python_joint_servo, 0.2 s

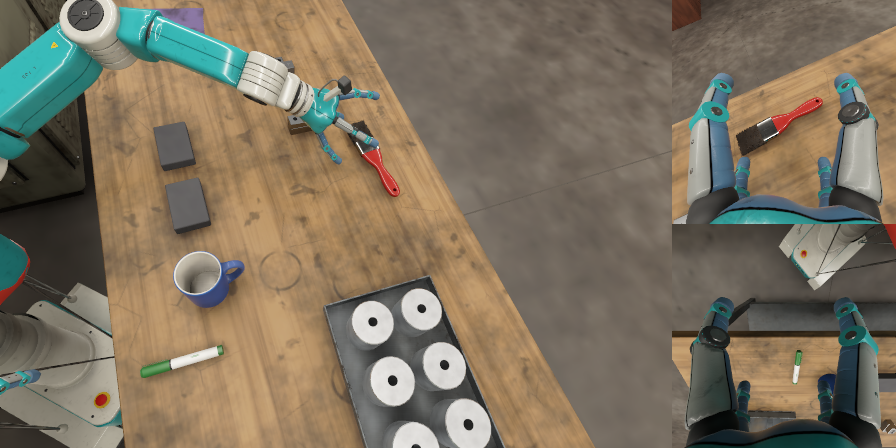R joints 113 24 -52 75 104 -115 -8, 419 3 1066, 0 0 -100, 0 100 0, 126, tips 0 -73 123, 72 0 123, 0 72 123, -72 0 123. L joints 105 95 -102 74 -105 42 -14, 606 680 1017, 71 41 -57, 68 -58 44, 126, tips 0 73 123, 73 0 123, 0 -73 123, -73 0 123. Torso joints 300. Camera 727 179 1591, -10 44 -89, 90 42 10
right.servo_j([1.978, 0.425, -0.910, 1.313, 1.816, -2.012, -0.141])
right.gripper.move(0.126)
right.move_thumb(0.000, -0.073, 0.123)
right.move_index(0.072, 0.000, 0.123)
right.move_middle(0.000, 0.072, 0.123)
right.move_ring(-0.072, 0.000, 0.123)
left.servo_j([1.836, 1.655, -1.776, 1.299, -1.832, 0.738, -0.240])
left.gripper.move(0.126)
left.move_thumb(0.000, 0.073, 0.123)
left.move_index(0.073, 0.000, 0.123)
left.move_middle(0.000, -0.073, 0.123)
left.move_ring(-0.073, 0.000, 0.123)
torso.move(0.300)

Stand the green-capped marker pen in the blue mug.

right.servo_j([1.978, 0.424, -0.911, 1.311, 1.816, -2.012, -0.142])
left.servo_j([1.723, 1.519, -1.784, 1.094, -1.972, 0.590, 0.021])
